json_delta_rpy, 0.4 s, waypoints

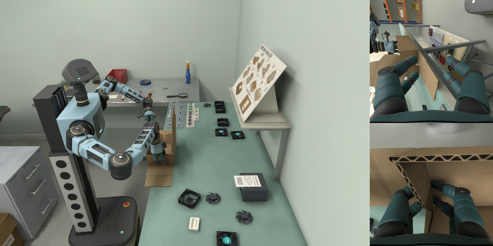R 443 -123 820, 16 -3 -99, 12 99 -1, 0, tips 21 -9 130, 19 6 127, -19 6 128, -19 -9 129. L 370 254 825, 9 -88 -46, -1 46 -89, 52, tips 19 34 131, 19 -34 131, -19 -34 131, -19 35 132. Base. Camera 509 -1251 1698, 6 87 -49, 100 -8 -3

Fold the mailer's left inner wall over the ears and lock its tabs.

{"right": {"position": {"x": -1.2, "y": 2.9, "z": -8.8}, "rotation": {"roll": 0.5, "pitch": -0.7, "yaw": -0.3}, "thumb": {"thumb_x": 0.4, "thumb_y": 12.3, "thumb_z": -4.3}, "index": {"index_x": 0.0, "index_y": -15.9, "index_z": -9.1}, "middle": {"middle_x": 0.0, "middle_y": -13.1, "middle_z": -7.3}, "ring": {"ring_x": 0.0, "ring_y": 15.7, "ring_z": -8.2}}, "left": {"position": {"x": 10.1, "y": -0.4, "z": -89.8}, "rotation": {"roll": -11.8, "pitch": 1.1, "yaw": 2.6}, "thumb": {"thumb_x": -0.4, "thumb_y": 0.0, "thumb_z": 0.0}, "index": {"index_x": 0.0, "index_y": 0.3, "index_z": 0.0}, "middle": {"middle_x": 0.0, "middle_y": -0.6, "middle_z": 0.4}, "ring": {"ring_x": 0.0, "ring_y": -0.3, "ring_z": 0.0}}, "base": {"forward": 0.1, "left": 0.1, "turn_left": 0.0}}
